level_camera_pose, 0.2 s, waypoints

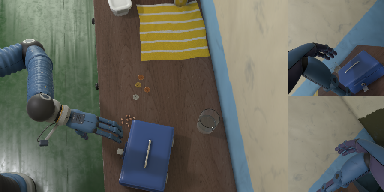R -128 1041 44, 65 3 76, 75 4 -65, 116, tips 15 -27 139, 23 111 142, 6 111 142, -11 111 137. L -93 1263 398, 47 88 -10, -86 48 17, 116, tips 15 25 139, 23 -109 142, 6 -109 142, -11 -110 138. Camera 1484, 4 91 40, 100 -4 0
R468760261565503576575504435116t500500500i500500500m500500500r500500500 L477816350547588490414548517116t500500500i500500500m500500500r500500500

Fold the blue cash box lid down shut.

L477815350546588491413547517116t500502500i500499500m500499500r500499500
